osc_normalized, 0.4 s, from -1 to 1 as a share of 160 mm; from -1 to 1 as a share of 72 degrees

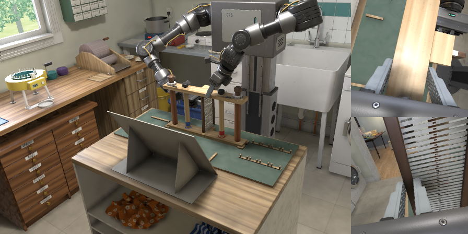R 423 -16 130, -1 99 -16, 100 1 1, 15. L 510 48 245, 1 -50 -87, -100 -2 0, 56. Base. Camera 1664 754 826, -69 -56 -46, -59 80 -8

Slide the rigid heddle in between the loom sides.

[0.003, -0.001, -0.002, 0.000, 0.002, -0.002, 0.99, 0.000, 0.000, 0.000, 0.000, 0.000, 0.000, 0.10, 0.000, 0.000, 0.000]
